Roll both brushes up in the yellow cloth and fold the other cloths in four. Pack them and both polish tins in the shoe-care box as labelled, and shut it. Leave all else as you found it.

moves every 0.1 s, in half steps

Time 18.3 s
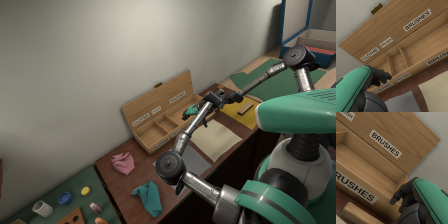C541 R549702476484596521441474576027t515517625i515574626m506543574r490540566l479539560e629603427 L513665414500600500571500430096t515512623i521394624m504394625r487393622l472396602e482633328

R496514501t500504500
R498508500502500502500t500502500i500497500
Rt500506499i500493499m500500498r500500498l500501499
Rt500501500i500499500m499500500r500500499l500501500
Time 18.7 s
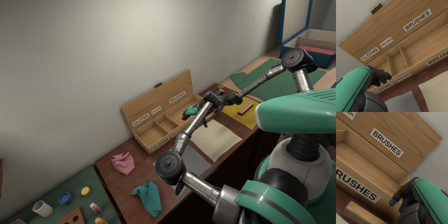C541 R549705476483596521441473576021t515521624i515570625m506543574r490540566l479539559e629606428 L513665414500600500571500430096t515512623i521394624m504394625r487393622l472396602e482633328

Rt500501500i500502500m500500501
Rm500500501r500500501l500500501
R498506500
R498514502498500498500t500499500i499502500
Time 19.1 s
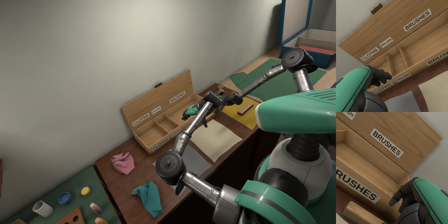C541 R548705476483596522441472576021t515522624i515571625m506543574r490540566l479539560e629606428 L513665414500600500571500430096t515512623i521394624m504394625r487393622l472396602e482633328

R497522503
R497526505497500497500i500501500
R497530503
R497530503497500497500
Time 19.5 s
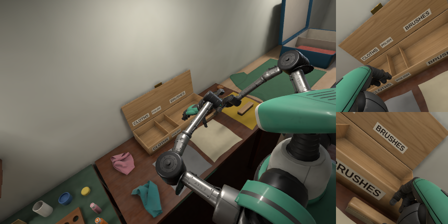C541 R548710477485597520440475576022t515521624i515573625m506543574r490540566l479539560e627609430 L513665414500600500571500430096t515512623i521394624m504394625r487393622l472396602e482633328

R498530502
R498526502497500497500
R498524502497500497500
R500520502497500497500
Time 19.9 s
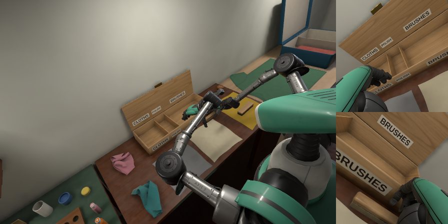C541 R547716477487598517440478577022t515521624i515573625m506543574r490540566l479539560e624612431 L513665414500600500571500430096t515512623i521394624m504394625r487393622l472396602e482633328

R500520500
R500518500498500498500
R500514502498500498500
R500508502498500500500
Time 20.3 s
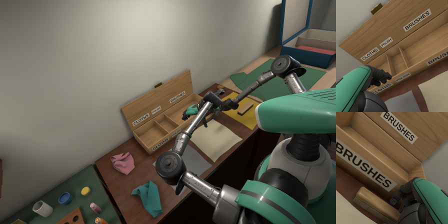C541 R547720477488598516440480577022t515521624i515573625m506543574r490540566l479539560e622614432 L513665414500600500571500430096t515512623i521394624m504394625r487393622l472396602e482633328

hold
R500502498
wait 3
Rt500502500i500498500
R500498502t500507499i500493499m500500499r500500499l500500499
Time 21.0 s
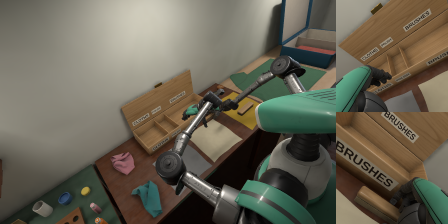C541 R547721477488598515440481577022t515521624i515572625m506543574r490540566l479539560e622615432 L513665414500600500571500430096t515512623i521394624m504394625r487393622l472396602e482633328

Rt500502500i500498500m500501500r500500499
Rt500507499i500494499m500500499
Rt500498500i499502500m500500501r500500501
Rt500499500i499500500r500500501l500500501
Rt500502500i500497500m500500499r500500499l501500500
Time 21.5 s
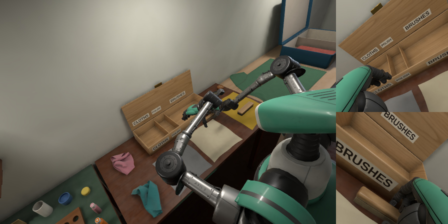C541 R547721477488598515440481577016t515525624i515569625m506543574r490540566l478539559e621615432 L513665414500600500571500430096t515512623i521394624m504394625r487393622l472396602e482633328

Rt500501500i500499500m499500500r499500500
Rt500503500i500497500m499500500r500500499
Rt501507499i501493499m500500499r500501498l500500498
Rt500501500i500499500m500500501r500500501l500500501
R500500500t500505499i500495499m500500499r500500499l500500499
